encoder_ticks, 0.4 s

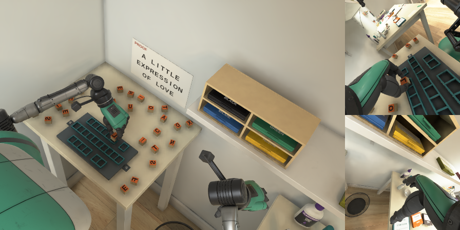R joints 82 30 -64 102 -132 95 -120, 544 -54 273, 0 0 -100, 100 0 0, 96, tips 15 -12 123, 21 106 124, 4 106 125, -13 107 122, -28 104 102. L joints -3 53 15 93 89 -84 -73, 393 421 50, 1 0 -100, -40 92 0, 6, tips 15 -33 124, 16 -63 125, 6 -45 63, -10 -43 55, -22 -42 51. Torso joints 280. Base. Camera 132 -235 1060, 39 50 -77, 87 -47 13
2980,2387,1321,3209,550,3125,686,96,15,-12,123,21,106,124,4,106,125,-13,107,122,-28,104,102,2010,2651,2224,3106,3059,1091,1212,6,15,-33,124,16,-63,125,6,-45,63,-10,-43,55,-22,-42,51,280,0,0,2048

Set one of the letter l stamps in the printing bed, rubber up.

2980,2387,1321,3209,550,3125,686,96,15,-12,123,21,106,124,4,106,125,-13,107,122,-28,104,102,2014,2648,2222,3093,3063,1089,1213,0,16,-47,120,18,-50,121,6,-45,62,-10,-43,56,-22,-42,50,280,0,0,2048
